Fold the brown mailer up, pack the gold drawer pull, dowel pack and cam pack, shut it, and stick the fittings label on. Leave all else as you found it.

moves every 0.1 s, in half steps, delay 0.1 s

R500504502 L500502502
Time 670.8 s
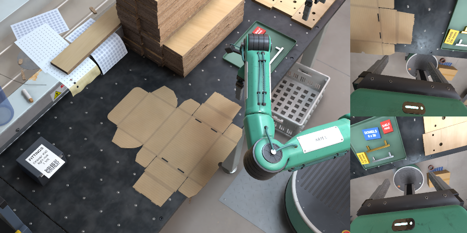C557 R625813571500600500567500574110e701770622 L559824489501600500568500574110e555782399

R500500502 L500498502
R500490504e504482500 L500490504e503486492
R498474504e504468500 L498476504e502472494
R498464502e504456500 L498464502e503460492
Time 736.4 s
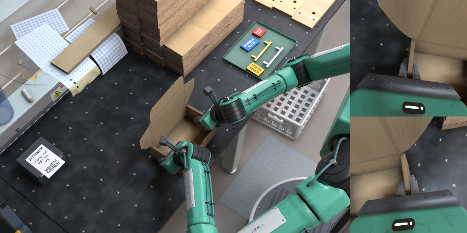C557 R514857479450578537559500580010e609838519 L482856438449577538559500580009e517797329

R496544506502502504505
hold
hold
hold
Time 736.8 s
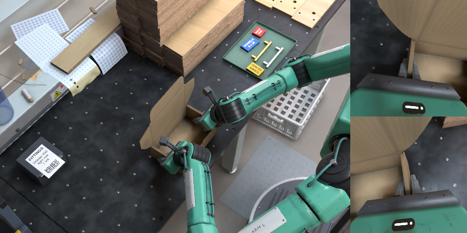C557 R514858479451579536559500581015e609839518 L483856438449577538559500580009e517797329

hold
hold
R495510510510504507515 L493494510502502502521
R497480508e488492499 L491480511502500502500
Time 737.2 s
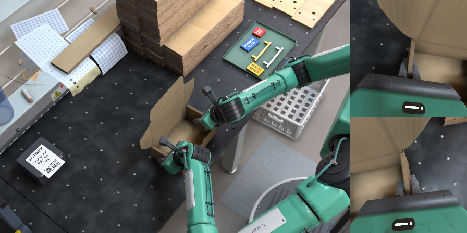C557 R514859479451580535559501581015e609839518 L483856438449577538559500580009e517797329

R506440498507502511500e480484503 L500446502
R523410492503500508500 L517416485506498498500
R548410500500494502500 L518406471519494487500
R563426519496488494500 L508418467532490474500
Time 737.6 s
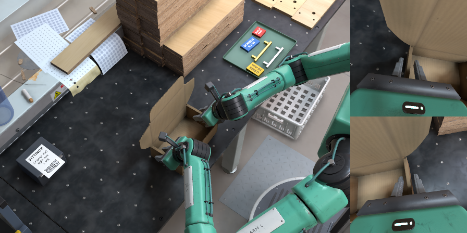C557 R516847478450578538560500580030e606837519 L483846438449577539559498581030e517793326

R567454541497480488500 L496438472533486462500
R564476555499474486500e537488563 L490452479529482454504
R558492562499470484500 L489460487522480449500
R549500564501468482500 L492466493512480445503
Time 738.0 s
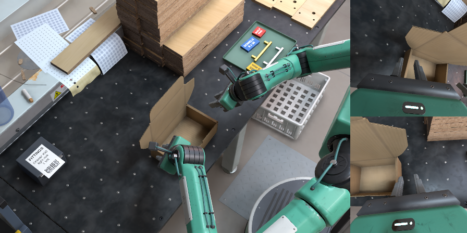C557 R530835485450582529548498588030e613835530 L483830431464578552545466582034e522783314

R546506562503466482500 L494470498506482444500
R544506561503466484500 L496472500504484442503
R544506561503468484500 L496472502502484442500
R544506561503468484500 L496472504500484442503e485494519
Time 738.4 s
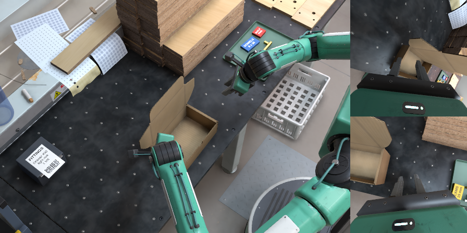C557 R540835497455587519524492597030e625831545 L482823429490584554515448584040e520780315

R544504561501466484500 L498472506500484442500e485492519
R544504561501466484500 L496474506500484444503e484500523
R544504559503468484500 L495474508500484442500
R544506559503468484500 L493474510500484442503
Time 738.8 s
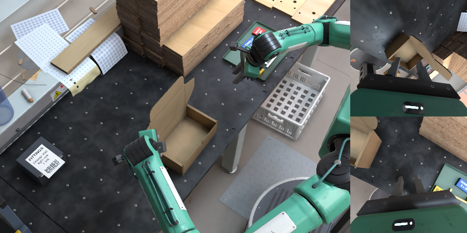C557 R550835510462592510498489599030e638824557 L481816429519581555482448583046e516779320

R544506559503468482500 L491476511500484444500
R544504561503468482500 L489476515502484444503
R544504561503466484500 L485476519504482444500
R544506561503466484500 L482476523504480444500
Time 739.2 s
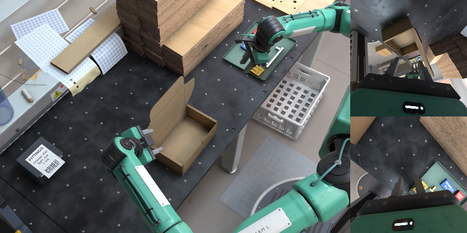C557 R560836523472596504473488595030e650815566 L479810431545567559452462579052e512782328

R544506561503468484500 L478478528504478444500
R544504559503468484500 L473478534506476446504
R544506559503466484500 L471478538508476448500
R543510563503466484500 L473480538508478450500e494514524
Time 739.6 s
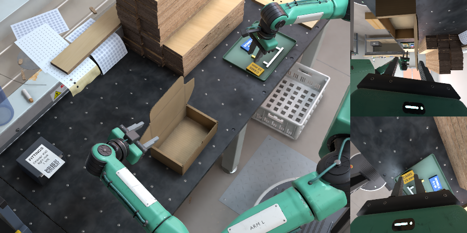C557 R568836534481598501452490587030e661806572 L475805436557546568431482570056e509786335

R545522571503468484500 L482490525504486468500e497506512
R546536578503470484500 Le502506500
R546546582503472486500 L500502504
R542548577503476488500
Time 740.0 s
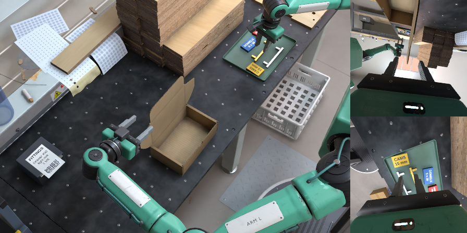C557 R579840550494600500429496570030e671799575 L470801441558526577420501560056e509788339

R524534550503486492500 L500502504500500500500
R507514519
hold
R500502502500500500500
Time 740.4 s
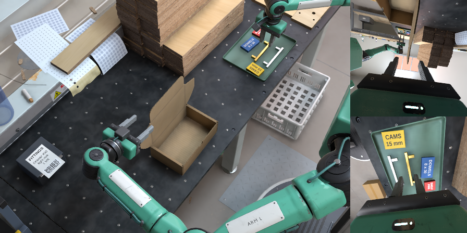C557 R585847560500600501421500562030e676796575 L471801441558526577420501560056e509789339

hold
hold
hold
hold
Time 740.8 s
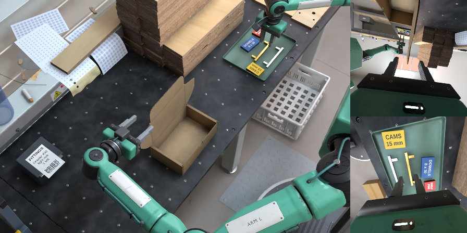C557 R585846560500600501421500561030e677796575 L471801441558526577420501560056e509789339

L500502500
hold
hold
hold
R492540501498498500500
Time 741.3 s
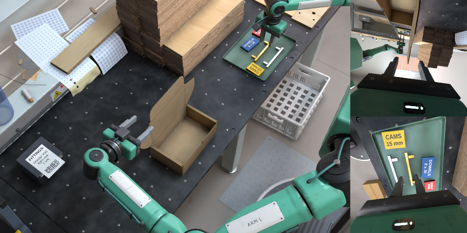C557 R585846560500600501421500562030e677796575 L471801441558526577420501560056e509789339

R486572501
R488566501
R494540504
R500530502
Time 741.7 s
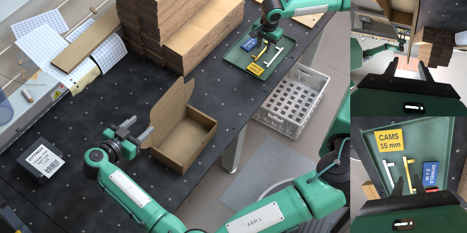C557 R583857560500600500421500561030e675800574 L471801441558526577420501560056e509789339

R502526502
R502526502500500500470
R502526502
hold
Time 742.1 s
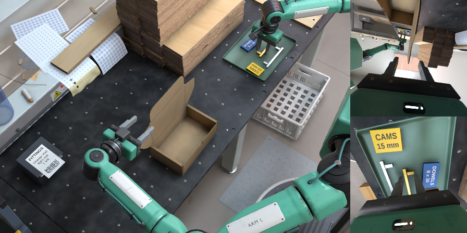C557 R583859560498600501421498561028e675801573 L471801440558526577420500560056e509788339

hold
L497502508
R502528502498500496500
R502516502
